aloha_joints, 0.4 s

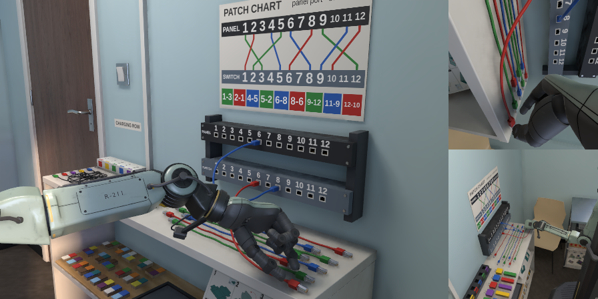R joints -57 2 91 -39 -43 -14, 492 409 38, 73 -20 -66, 32 95 7, 12, tips 20 34 149, 21 79 150, 8 53 89, -14 49 80. Torso joints 701. Base. Camera 698 -254 411, -45 87 -20, 89 45 0
[-0.993, 0.043, 1.591, -0.674, -0.743, -0.239, 0.11, 0.020, 0.034, 0.149, 0.021, 0.079, 0.150, 0.008, 0.053, 0.089, -0.014, 0.049, 0.080, 0.701, 0.000, 0.000, 0.000]

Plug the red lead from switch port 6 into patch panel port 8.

[-0.964, 0.056, 1.514, -0.694, -0.675, -0.210, 0.10, 0.019, 0.034, 0.149, 0.021, 0.079, 0.150, 0.008, 0.053, 0.089, -0.014, 0.048, 0.080, 0.701, 0.000, 0.000, 0.001]
